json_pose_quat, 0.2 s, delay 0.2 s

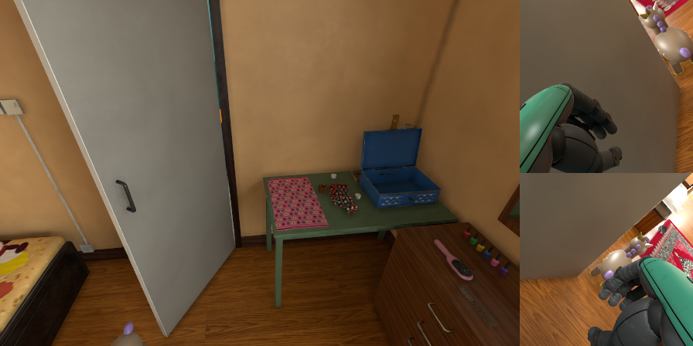R 360 -146 116, 0 1 -100, 99 14 0, 34, tips 15 22 124, 21 72 125, 4 72 125, -12 72 122, -28 75 109. L 381 85 133, 9 2 -100, -99 10 -9, 15, tips 15 -31 125, 21 -61 126, 4 -63 126, -13 -62 122, -28 -64 109. Base. Camera 1949 255 1080, -81 21 -54, 26 96 -3
{"right": {"position": [0.360, -0.146, 0.116], "rotation": [0.002, -0.657, -0.754, -0.005], "gripper": 0.034, "thumb": [0.015, 0.022, 0.124], "index": [0.021, 0.072, 0.125], "middle": [0.004, 0.072, 0.125], "ring": [-0.012, 0.072, 0.122], "little": [-0.028, 0.075, 0.109]}, "left": {"position": [0.381, 0.085, 0.133], "rotation": [0.038, -0.670, 0.741, -0.024], "gripper": 0.015, "thumb": [0.015, -0.031, 0.125], "index": [0.021, -0.061, 0.126], "middle": [0.004, -0.063, 0.126], "ring": [-0.013, -0.062, 0.122], "little": [-0.028, -0.064, 0.109]}, "base": [0.000, 0.000, 0.000]}

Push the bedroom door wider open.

{"right": {"gripper": 0.035, "thumb": [0.015, 0.022, 0.125], "index": [0.021, 0.072, 0.126], "little": [-0.027, 0.075, 0.109]}, "left": {"position": [0.441, 0.073, 0.190], "rotation": [0.156, -0.700, 0.689, -0.104], "gripper": 0.000, "thumb": [0.016, -0.047, 0.120], "index": [0.021, -0.050, 0.123], "middle": [0.004, -0.055, 0.124], "ring": [-0.013, -0.058, 0.122], "little": [-0.028, -0.059, 0.109]}}
